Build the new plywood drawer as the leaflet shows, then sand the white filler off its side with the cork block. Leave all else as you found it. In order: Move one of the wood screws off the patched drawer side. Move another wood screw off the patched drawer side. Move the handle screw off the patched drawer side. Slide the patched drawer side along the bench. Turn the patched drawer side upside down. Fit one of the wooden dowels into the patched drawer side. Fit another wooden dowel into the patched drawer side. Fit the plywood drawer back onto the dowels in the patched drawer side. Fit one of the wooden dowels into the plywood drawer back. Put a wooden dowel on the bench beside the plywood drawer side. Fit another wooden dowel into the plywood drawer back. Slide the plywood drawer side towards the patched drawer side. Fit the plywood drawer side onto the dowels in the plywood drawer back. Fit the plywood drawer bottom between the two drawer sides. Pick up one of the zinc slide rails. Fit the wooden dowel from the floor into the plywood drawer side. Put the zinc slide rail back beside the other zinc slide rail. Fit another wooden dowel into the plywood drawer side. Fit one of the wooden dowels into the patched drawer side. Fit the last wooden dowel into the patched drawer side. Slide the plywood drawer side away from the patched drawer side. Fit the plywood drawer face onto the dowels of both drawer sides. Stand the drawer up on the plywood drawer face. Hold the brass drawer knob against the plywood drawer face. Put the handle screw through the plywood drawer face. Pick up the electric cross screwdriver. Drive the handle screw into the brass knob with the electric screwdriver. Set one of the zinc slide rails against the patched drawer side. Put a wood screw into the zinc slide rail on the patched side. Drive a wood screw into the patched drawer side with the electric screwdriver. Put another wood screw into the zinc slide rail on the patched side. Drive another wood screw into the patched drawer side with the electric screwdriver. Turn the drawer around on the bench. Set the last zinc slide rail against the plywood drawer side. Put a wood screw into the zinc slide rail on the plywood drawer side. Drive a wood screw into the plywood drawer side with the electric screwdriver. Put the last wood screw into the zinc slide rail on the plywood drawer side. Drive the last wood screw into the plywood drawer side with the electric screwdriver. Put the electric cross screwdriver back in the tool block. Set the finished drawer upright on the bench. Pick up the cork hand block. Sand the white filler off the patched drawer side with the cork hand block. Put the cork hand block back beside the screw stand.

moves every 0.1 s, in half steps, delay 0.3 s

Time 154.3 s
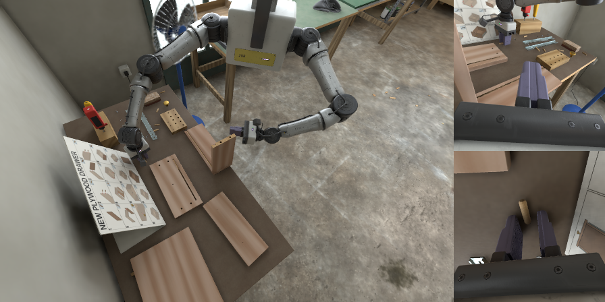C558 R406729380500600500425500434019e418657457 L511683393401500511511500599000e633661412

hold
hold
R500490500 L538500494
R503474500 L577500486
R516456498495492506500 L597500483
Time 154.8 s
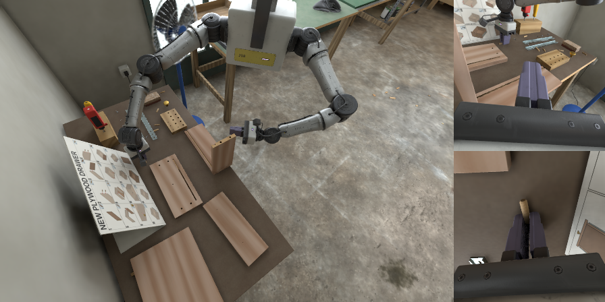C558 R406729380500600500425500434006e418657457 L511683393401500511511500599000e633661412

R530446498492482516500 L587500486e559476523
R548440494488468531500 L553500491
R567440493484458542500e480448517
R580440491481452549500e490448507
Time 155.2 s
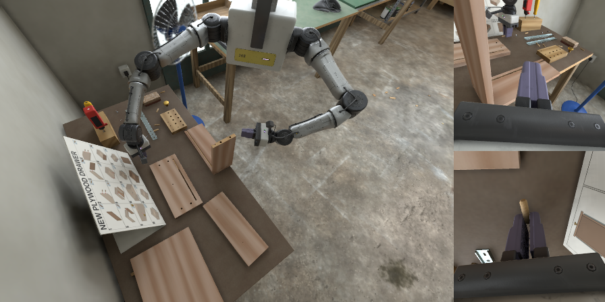C558 R408722380496600498428496431006e416654459 L527683391401500510510500599000e643659416

R582438490481450549500
R585438490481450549500
R586440489479450550500
R586438489478450548500e516466481
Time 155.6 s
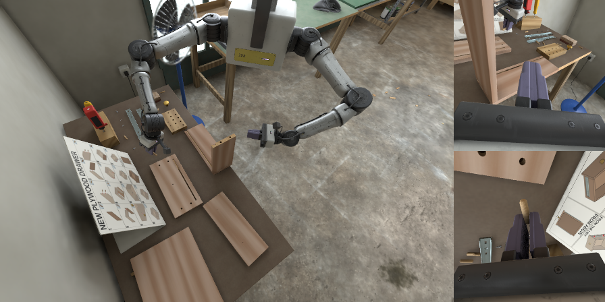C558 R423709379469593480458468415006e412643462 L531683390401500511511500599000e647656418

R586436489480450547500 L500500500
R588434488481450549500
R589434487479450550500e527466473
R591434488479450550500e530466470
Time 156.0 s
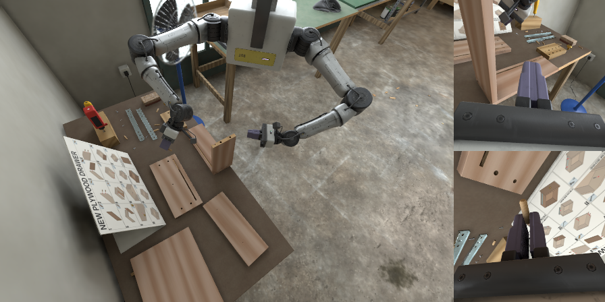C558 R441696376452573451507447415006e414636460 L531683390401500511511500599000e647656418

R592434490479450550500e531464472
R593436491479450550500e534462472
R595438490481450549500e529476479
R596434492480450547500e521484485
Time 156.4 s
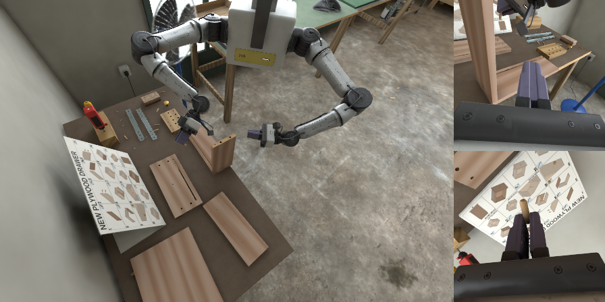C558 R461681374453545424555448435006e420629454 L531683390401500511511500599000e647656418

R596436492478450548500e525474484
R597434493478448548500e529458486
R594440493480450547500e529456489
R578454488484460539500e529464489
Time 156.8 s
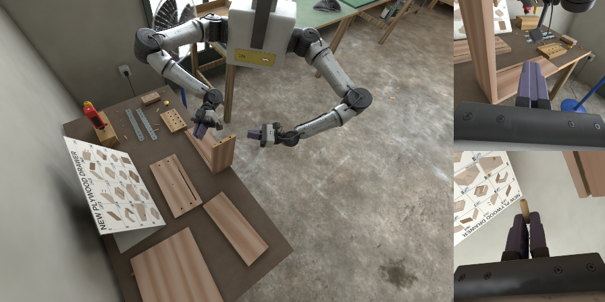C558 R481667372474518405589467470006e426624449 L531683390401500511511500599000e647657418

R556472481489472528500e517490490
R531492472495486514500e507518490
R512506469e503526490
R502510479500498500500e502516493
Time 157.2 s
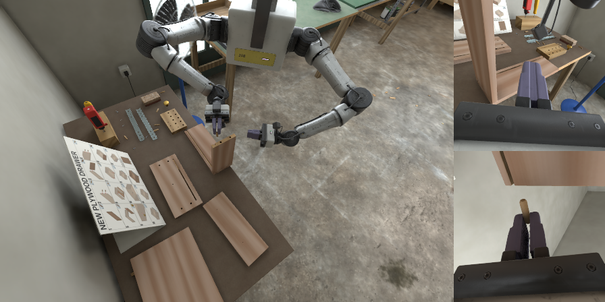C558 R498657371501502400600494501006e432615446 L531683390401500511511500599000e647656418

hold
hold
hold
R499504498
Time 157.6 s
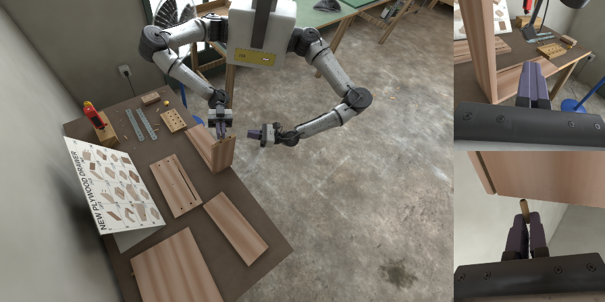C558 R502656365508500400600500508006e434618444 L531683390401500511511500599000e647656418

R499506498
R499508498498502501500
R498508501
R500510500500500500500
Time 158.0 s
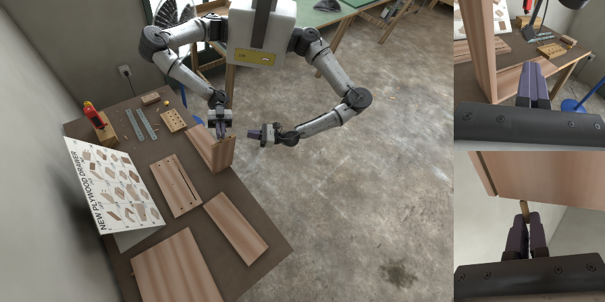C558 R502657365508500400600500508006e434619444 L531683390401500511511500599000e647656418

R500508500
R500508500
R500510500
R499510498
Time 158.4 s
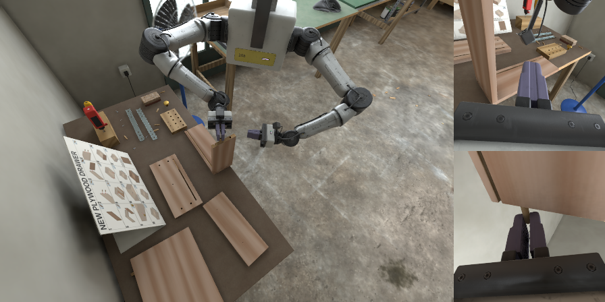C558 R502659365508500400600500508006e434620443 L531683390401500511511500599000e647656418

hold
hold
hold
R498506501500500500510
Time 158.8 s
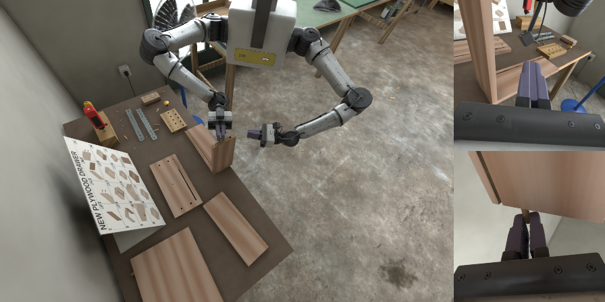C558 R502659365508499400600500508006e434621443 L531683390401500511511500599000e647656418

R500506500500500500509
R499506498
hold
hold
hold
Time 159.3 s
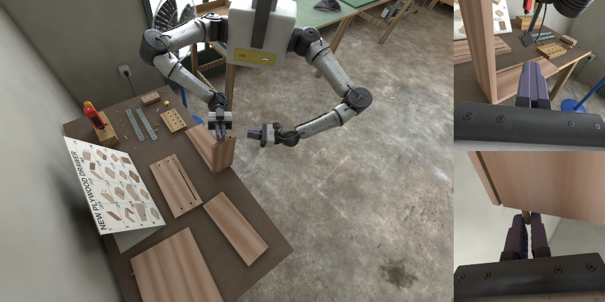C558 R502660365508499400600500508013e434622443 L531683390401500511511500599000e647656418

R500496500
R500488500502500499500
R500480500e501480504
R500478500
R500484497500500500485
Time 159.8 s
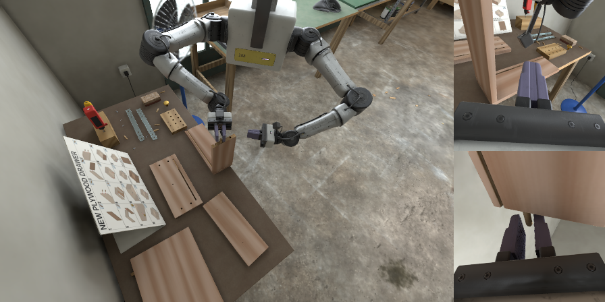C558 R502660365508499400600500508015e434622443 L531683390401500511511500599000e647656418

R501492492
R502498486
R503500483
R501500487
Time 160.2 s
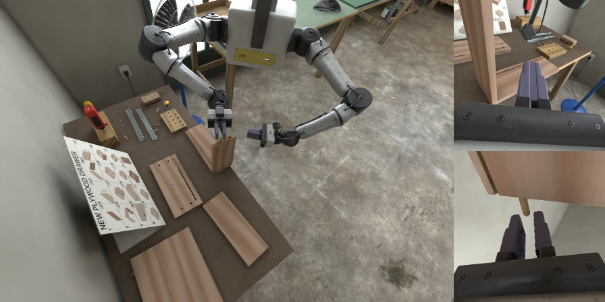C558 R502656365508500400600500508015e434618444 L531683390401500511511500599000e647656418

hold
hold
R500500500
hold
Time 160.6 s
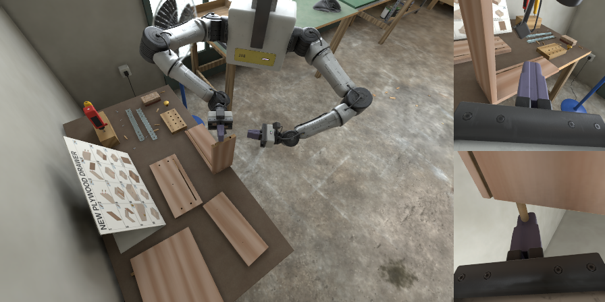C558 R502656362507500400600500507000e435619443 L531683390401500511511500599000e647656418

hold
R500510500
R500518500
R501520502e502510496
R500528503e502510496
R500532503e504514495
